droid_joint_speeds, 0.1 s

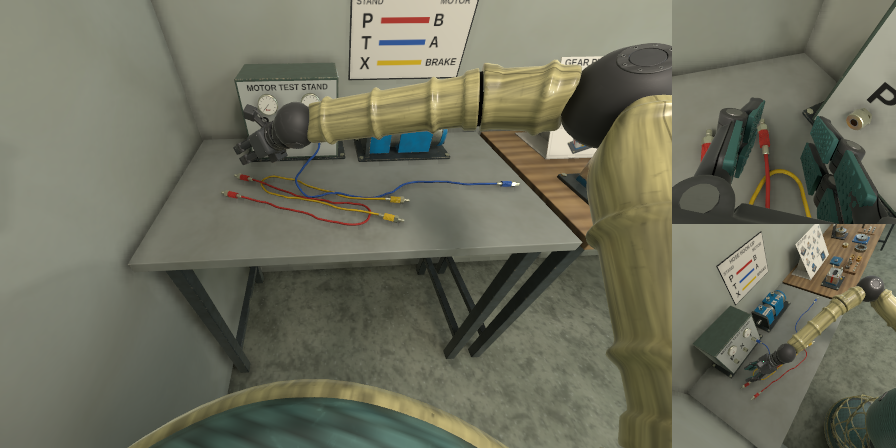R joints 112 3 75 97 64 27 56, 692 425 963, 36 76 -54, 91 -42 0, 50. Torso joints 470. Camera 129 23 1322, 69 20 -70, 29 -96 0

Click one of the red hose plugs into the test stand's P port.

[0.07, -0.02, -0.21, -0.16, 1.40, -0.57, -1.60, 0.55, 0.006]
